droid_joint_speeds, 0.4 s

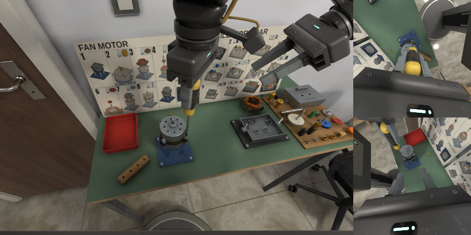R joints 130 59 -99 120 -49 44 91, 425 -196 316, 0 71 -71, 100 -1 0, 46. L joints 154 -5 -118 106 -35 52 -88, 373 -31 284, -1 0 -100, -87 49 1, 29. Torso joints 618. Base. Head 0 50. Camera 127 0 509, 64 0 -77, 0 -100 0

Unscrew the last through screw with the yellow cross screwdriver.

[0.00, 0.00, 0.00, 0.00, 0.00, 0.00, 0.00, 0.58, 0.03, -0.03, -0.07, 0.05, 0.12, -0.06, -1.90, 1.00, -0.001, 0.000, 0.000, 0.000, 0.00, 0.00]
